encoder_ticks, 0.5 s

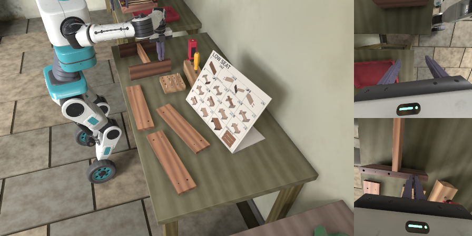R joints 105 36 -112 97 -80 75 -28, 479 -173 108, 1 0 -100, 100 -8 1, 6. L joints 119 66 -107 107 -76 96 -50, 418 340 219, 0 0 -100, -100 0 0, 86. Torso joints 333. Base. Camera -66 -1475 998, 32 64 -70, 90 -44 0
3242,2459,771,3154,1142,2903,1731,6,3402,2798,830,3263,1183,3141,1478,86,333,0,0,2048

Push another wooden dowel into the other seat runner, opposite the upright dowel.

3213,2453,761,3142,1124,2880,1729,0,3400,2793,830,3258,1184,3140,1476,86,332,0,0,2048
